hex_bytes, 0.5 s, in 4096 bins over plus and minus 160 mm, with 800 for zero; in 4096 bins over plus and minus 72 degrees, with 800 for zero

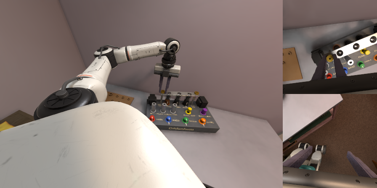R 352 244 -193, 0 100 0, 47 0 -88, 128. L 137 367 470, 0 100 0, 95 0 -32, 24. Base. Head 62 40. Camera 1337, 0 64 77, 100 0 0

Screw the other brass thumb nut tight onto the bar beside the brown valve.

8008008008008008000007FC8038017FF801868FFF800800800800800
